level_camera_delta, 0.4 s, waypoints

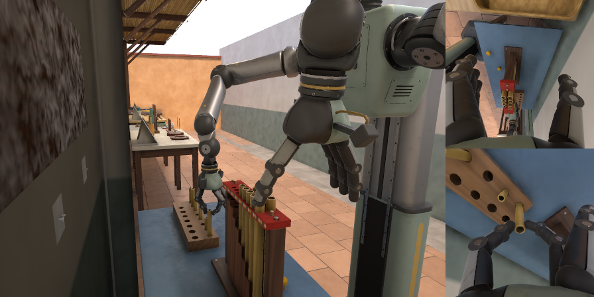R -46 429 994, 0 100 -1, 92 -1 -39, 13, tips 0 -16 144, 23 94 136, 0 14 146, -23 97 134. L 127 151 425, -4 99 16, -95 1 -30, 126, tips 0 76 145, 23 -74 147, 0 -74 147, -23 -74 147. Base. Camera 567, 0 20 98, 100 0 0

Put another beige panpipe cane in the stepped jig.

R504422495500500500487t500504498i500498501m500494498r500492506 L500500500 B500500500
